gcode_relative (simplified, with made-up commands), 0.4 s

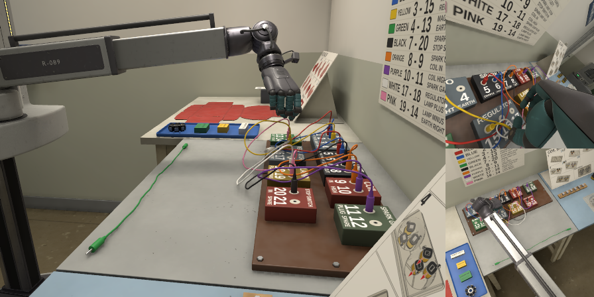R 837 86 122, 1 1 -100, 47 -88 0, 5, tips 17 31 104, 18 65 105, 6 36 87, -9 31 78, -18 32 71. Base. Camera 848 -754 314, -20 93 -30, 98 20 -2

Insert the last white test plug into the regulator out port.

G91 G1 X-2.3 Y-5.9 Z-15.3 A-0.1 B0.0 C-0.2 S4.3
